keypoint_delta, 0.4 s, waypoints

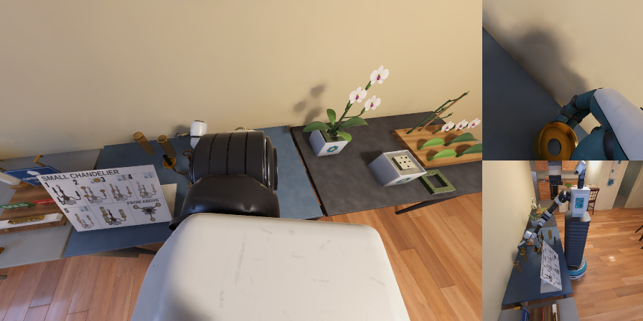R -246 762 625, 0 100 1, -35 -1 94, 53, tips 15 11 124, 24 80 126, 6 79 126, -10 40 60, -21 41 54. Base. Head -86 57. Camera 1547, 0 84 54, 100 0 0

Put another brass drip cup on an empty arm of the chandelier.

R488467494514500525486500475t500516498i499493499m500492499r500501497l500500498 B500500500
